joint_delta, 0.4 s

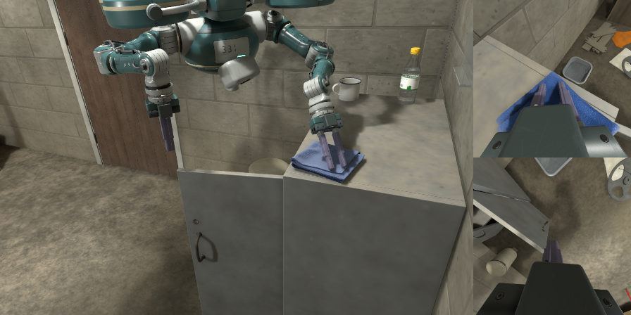R joints 86 56 -82 88 88 -95 32, 375 -289 1011, 0 0 -100, 0 -100 0, 0. L joints 67 24 -79 67 41 -50 47, 562 128 937, 66 -9 -74, -13 -99 0, 26. Torso joints 609. Camera 1237 -397 1435, -82 29 -49, 36 93 -7

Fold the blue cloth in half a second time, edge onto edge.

L502494499492502498496474
